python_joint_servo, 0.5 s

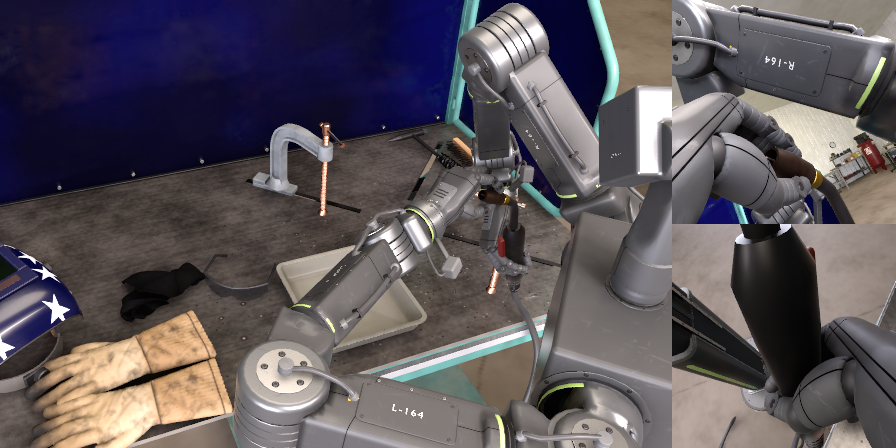R joints 141 3 135 136 -146 -58 -111, 179 -307 1120, -78 4 -62, 44 74 -51, 0, tips 13 33 103, 19 44 104, 6 47 104, -8 37 46, -18 35 43. L joints 96 17 -94 116 45 22 61, 251 -194 1321, -50 -75 -44, 7 47 -88, 12, tips 15 -25 104, 20 -51 106, 5 -48 104, -8 -36 47, -18 -35 43. Torso joints 842. Camera 180 677 1913, 26 -74 -62, -93 -37 5
right.servo_j([2.454, 0.048, 2.363, 2.375, -2.556, -1.016, -1.937])
right.gripper.move(0.000)
right.move_thumb(0.013, 0.033, 0.103)
right.move_index(0.019, 0.044, 0.104)
right.move_middle(0.006, 0.047, 0.104)
right.move_ring(-0.008, 0.037, 0.046)
right.move_little(-0.018, 0.035, 0.043)
left.servo_j([1.674, 0.291, -1.633, 2.031, 0.778, 0.385, 1.070])
left.gripper.move(0.012)
left.move_thumb(0.015, -0.025, 0.104)
left.move_index(0.020, -0.051, 0.106)
left.move_middle(0.005, -0.048, 0.104)
left.move_ring(-0.008, -0.036, 0.047)
left.move_little(-0.018, -0.035, 0.043)
torso.move(0.842)

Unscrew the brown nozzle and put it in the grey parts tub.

right.servo_j([2.454, 0.046, 2.370, 2.378, -2.552, -1.003, -1.943])
right.move_thumb(0.015, 0.050, 0.096)
right.move_index(0.017, 0.036, 0.101)
right.move_middle(0.004, 0.029, 0.091)
right.move_ring(-0.009, 0.036, 0.047)
right.move_little(-0.018, 0.034, 0.044)
left.servo_j([1.678, 0.319, -1.639, 2.055, 0.816, 0.370, 1.067])
left.gripper.move(0.000)
left.move_thumb(0.014, -0.032, 0.102)
left.move_index(0.019, -0.045, 0.104)
left.move_middle(0.005, -0.047, 0.103)
left.move_ring(-0.008, -0.036, 0.048)
torso.move(0.846)
